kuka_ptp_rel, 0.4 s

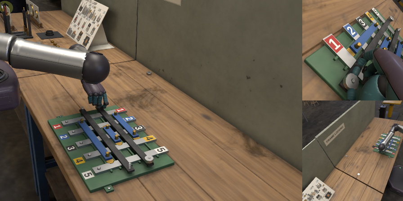R joints 31 99 75 108 61 -113 -26, 462 53 33, -1 0 -100, 23 -97 0, 14, tips 14 26 107, 20 65 109, 6 45 62, -10 43 56, -22 42 51. Torso joints 768. Base. Camera -12 -1109 702, 48 75 -45, 86 -51 5

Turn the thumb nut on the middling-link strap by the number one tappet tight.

PTP_REL {A1 0.01, A2 0.03, A3 -0.02, A4 0.08, A5 -0.03, A6 -0.03, A7 0.09}
GRIP(19.7)
SET_thumb({thumb_x -7.7, thumb_y -21.2, thumb_z 7.7})
SET_index({index_x -0.9, index_y 20.2, index_z 8.5})
